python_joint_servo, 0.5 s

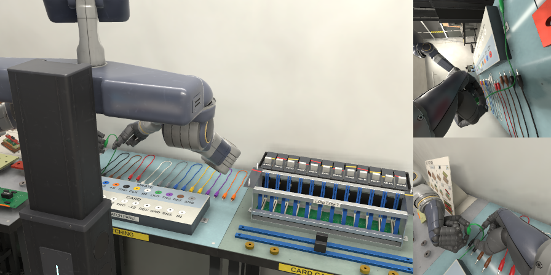R joints -1 55 -64 64 70 -46 42, 490 224 118, -43 64 -64, 89 44 -16, 12, tips 15 28 124, 15 65 125, 6 44 75, -10 40 66, -21 39 60. L joints 68 67 -90 67 129 -89 -165, 471 257 100, 49 -62 -61, 79 62 0, 0, tips 18 -38 106, 19 -52 107, 6 -45 62, -10 -43 56, -22 -42 51. Torso joints 560. Base. Camera -829 -551 787, 88 28 -39, 31 -95 1
right.servo_j([-0.022, 0.966, -1.117, 1.124, 1.230, -0.803, 0.736])
right.gripper.move(0.012)
right.move_thumb(0.015, 0.028, 0.124)
right.move_index(0.015, 0.065, 0.125)
right.move_middle(0.006, 0.044, 0.075)
right.move_ring(-0.010, 0.040, 0.066)
right.move_little(-0.021, 0.039, 0.060)
left.servo_j([1.183, 1.161, -1.575, 1.174, 2.245, -1.555, -2.877])
left.gripper.move(0.000)
left.move_thumb(0.018, -0.038, 0.106)
left.move_index(0.019, -0.052, 0.107)
left.move_middle(0.006, -0.045, 0.062)
left.move_ring(-0.010, -0.043, 0.056)
left.move_little(-0.022, -0.042, 0.051)
torso.move(0.560)
base.move(0.000, 0.000, 0.000)

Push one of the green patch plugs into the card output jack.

right.servo_j([-0.094, 0.993, -1.107, 1.104, 1.192, -0.793, 0.809])
right.move_thumb(0.015, 0.027, 0.125)
right.move_index(0.015, 0.066, 0.125)
right.move_ring(-0.010, 0.041, 0.066)
left.servo_j([1.184, 1.162, -1.577, 1.177, 2.244, -1.552, -2.875])
left.move_thumb(0.019, -0.042, 0.103)
left.move_index(0.020, -0.047, 0.104)
left.move_middle(0.006, -0.045, 0.063)
left.move_little(-0.021, -0.041, 0.051)
